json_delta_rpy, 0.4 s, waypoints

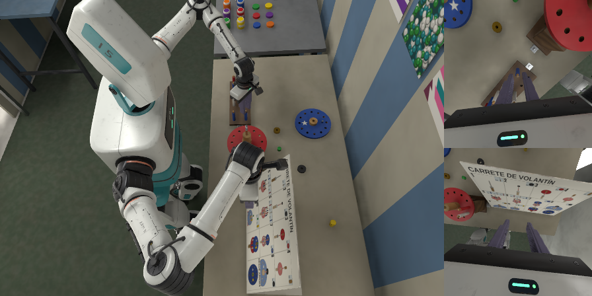R 379 -249 315, 0 0 -100, -8 -100 0, 48. L 400 240 98, 0 0 -100, -71 -71 0, 25. Base. Camera 358 -588 1226, -5 49 -87, 100 -4 -8

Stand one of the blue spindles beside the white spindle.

{"right": {"position": {"x": 0.2, "y": 0.0, "z": -0.1}}, "left": {"position": {"x": 0.8, "y": 0.2, "z": -29.9}}, "base": {"forward": 0.0, "left": 0.1, "turn_left": 0.0}}
